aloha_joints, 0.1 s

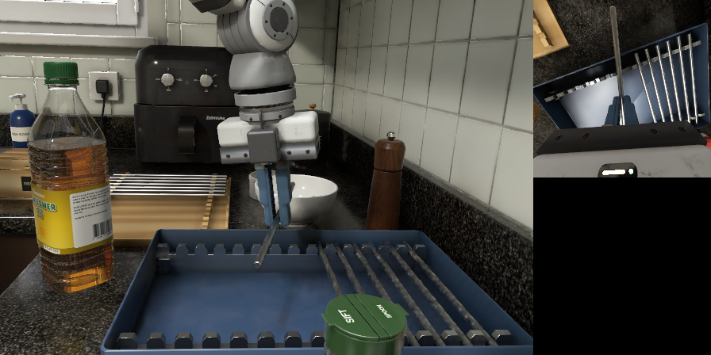R joints -28 39 89 -4 45 -42, 614 286 1013, 14 1 -99, 95 -28 13, 7. Torso joints 569. Base. Camera 548 -226 1199, 10 96 -26, 100 -9 3
[-0.496, 0.672, 1.552, -0.077, 0.793, -0.740, 0.06, 0.569, 0.000, 0.000, 0.000]

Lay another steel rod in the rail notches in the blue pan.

[-0.411, 0.678, 1.557, -0.104, 0.757, -1.000, 0.00, 0.569, 0.000, 0.000, 0.000]
